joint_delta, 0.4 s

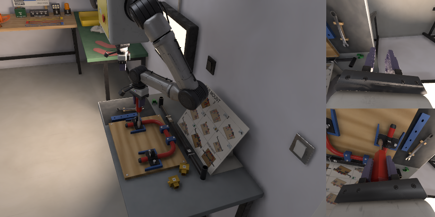R joints 31 28 -122 129 13 -90 -86, 53 -96 207, 0 1 -100, -43 91 0, 29. L joints -29 69 -52 132 8 -60 58, 62 321 207, 0 0 -100, 26 96 -1, 28. Torso joints 706. Base. Camera -266 -1189 993, 31 75 -58, 94 -35 6

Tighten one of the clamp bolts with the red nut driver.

R550470448500527515385471 L500501500500500501500500 B500500500
